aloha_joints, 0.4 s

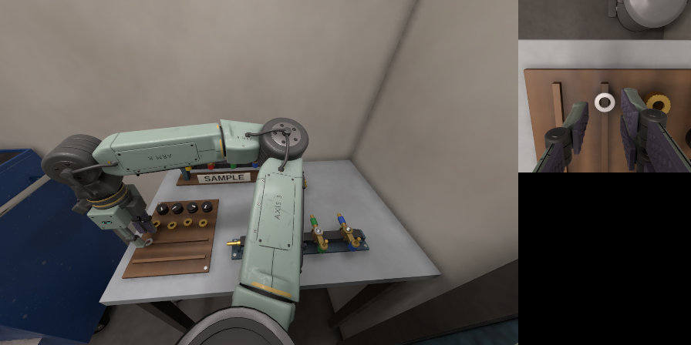R joints 35 109 -77 121 -67 91 12, 563 195 47, 0 0 -100, 97 -24 0, 29. Torso joints 585. Base. Camera 237 -25 467, 73 -23 -64, -30 -95 0
[0.603, 1.911, -1.340, 2.110, -1.165, 1.588, 0.216, 0.25, 0.585, 0.000, 0.000, 0.000]

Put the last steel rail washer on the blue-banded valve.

[0.602, 1.887, -1.386, 2.134, -1.209, 1.555, 0.224, 0.25, 0.585, 0.000, 0.000, 0.000]
